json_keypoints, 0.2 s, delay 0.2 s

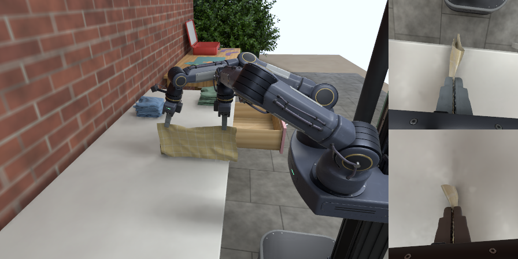R 702 -82 972, 28 -3 -96, 3 -100 4, 2. L 450 -89 972, 0 -3 -100, -2 100 -3, 2. Base. Camera 379 878 1457, 18 -87 -46, -98 -19 -3
{"right": {"points": [668.6, -78.4, 1086.9, 701.9, -71.1, 971.3, 702.5, -93.1, 972.2]}, "left": {"points": [450.3, -84.6, 1092.0, 450.1, -77.6, 971.7, 450.7, -99.5, 972.4]}, "base": [0.0, 0.0, 0.000]}

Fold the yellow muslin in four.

{"right": {"points": [664.7, -45.4, 1051.3, 701.7, -46.7, 936.6, 702.3, -69.5, 939.3]}, "left": {"points": [449.5, -50.6, 1057.6, 450.3, -52.6, 937.1, 450.8, -75.5, 939.7]}, "base": [0.0, -0.2, 0.000]}
